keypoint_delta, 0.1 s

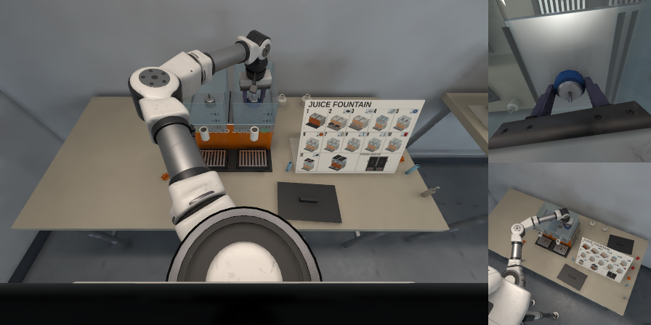R 37 530 628, -1 100 9, -99 0 -12, 56. Base. Head 0 58. Camera 726, 0 85 53, 100 0 0

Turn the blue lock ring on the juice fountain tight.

R493501502498500465526500534 B500500500 E500500
